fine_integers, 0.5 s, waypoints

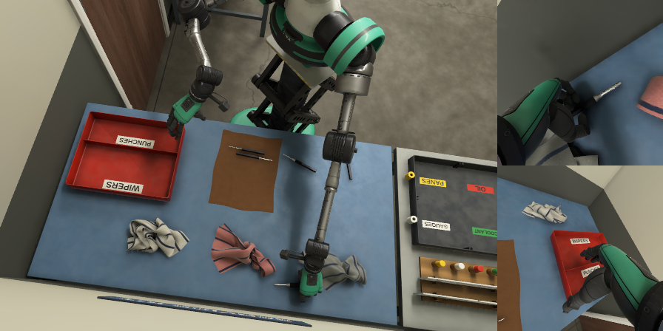R 536 12 1030, 0 0 -100, 100 0 0, 96, tips 15 -12 123, 21 106 124, 4 106 125, -13 107 122, -28 104 102. L 539 666 819, 1 0 -100, -64 -77 -1, 14, tips 17 -26 106, 17 -68 108, 6 -43 74, -10 -40 66, -21 -39 59. Base. Camera 769 518 2083, -27 -24 -93, -78 62 7
53642,1208,102980,-22212,-22214,6,9600,1492,-1201,12307,2112,10562,12425,394,10631,12533,-1256,10666,12164,-2816,10434,10224,53882,66606,81899,-29525,10620,-156,1431,1713,-2640,10625,1744,-6793,10806,623,-4349,7441,-971,-3981,6627,-2126,-3929,5934,0,0,0

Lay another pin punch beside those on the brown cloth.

53638,1204,102983,-22208,-22215,2,9600,1492,-1200,12307,2112,10562,12425,393,10631,12533,-1256,10666,12164,-2816,10434,10224,53891,66588,81619,-29521,10622,-162,1472,1708,-2580,10627,1745,-6800,10802,614,-4359,7489,-1054,-3992,6590,-2041,-3900,5938,4,-18,0
